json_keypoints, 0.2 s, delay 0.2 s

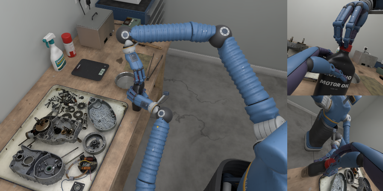R 745 -332 1110, 0 -1 -100, -72 70 -1, 34, tips 13 20 145, 24 68 143, 6 69 143, -10 60 137. L 737 -327 1017, 46 -82 -34, -88 -37 -30, 57, tips 16 -7 145, 24 -80 143, 6 -79 143, -10 -79 139. Camera 451 463 1978, 20 -61 -77, -95 -31 0
{"right": {"points": [745.1, -331.2, 1230.4, 764.6, -351.0, 1110.6, 726.2, -313.5, 1110.2], "thumb": [13.3, 19.8, 145.3], "index": [23.6, 67.9, 143.3], "middle": [6.1, 69.0, 143.3], "ring": [-10.2, 60.4, 137.4]}, "left": {"points": [681.5, -228.7, 1057.7, 702.6, -341.6, 1005.9, 770.5, -313.1, 1028.7], "thumb": [15.7, -7.3, 145.0], "index": [23.8, -79.8, 143.1], "middle": [5.8, -78.9, 143.3], "ring": [-10.2, -78.6, 138.6]}}

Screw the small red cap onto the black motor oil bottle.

{"right": {"points": [742.9, -332.2, 1230.1, 746.0, -351.7, 1110.2, 740.5, -313.4, 1110.1], "thumb": [19.4, 69.2, 137.2], "index": [19.1, 35.3, 130.0], "middle": [5.9, 48.1, 134.2], "ring": [-10.3, 61.2, 137.4]}, "left": {"points": [681.9, -229.1, 1054.5, 709.4, -339.3, 1004.8, 764.3, -316.2, 1022.9], "thumb": [17.0, -56.7, 141.9], "index": [20.6, -46.4, 133.7], "middle": [5.1, -59.7, 137.2], "ring": [-10.0, -68.2, 136.5]}}
